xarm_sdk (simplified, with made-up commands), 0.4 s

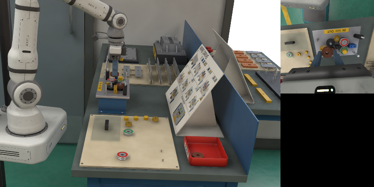R 370 227 159, 0 0 -100, -16 99 0, 38. Base. Camera 641 -1261 685, -10 92 -38, 99 13 6
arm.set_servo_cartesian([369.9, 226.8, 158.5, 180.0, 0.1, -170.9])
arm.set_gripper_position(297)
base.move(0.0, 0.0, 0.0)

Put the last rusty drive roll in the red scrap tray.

arm.set_servo_cartesian([448.5, 161.2, 157.8, 180.2, 0.1, -171.0])
arm.set_gripper_position(1)
base.move(0.2, 0.0, 0.0)
